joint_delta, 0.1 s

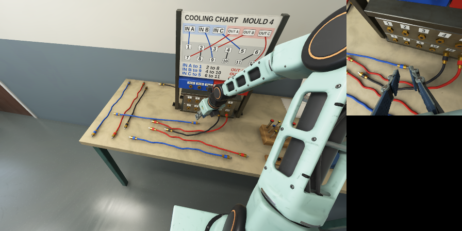R joints 22 35 32 115 -27 14 -3, 569 93 102, 36 21 -91, 51 -86 0, 30. Torso joints 409. Base. Head 10 47. Camera -1 149 695, 67 12 -73, 18 -98 0

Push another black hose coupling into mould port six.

R528520560499487519436500 B500500500
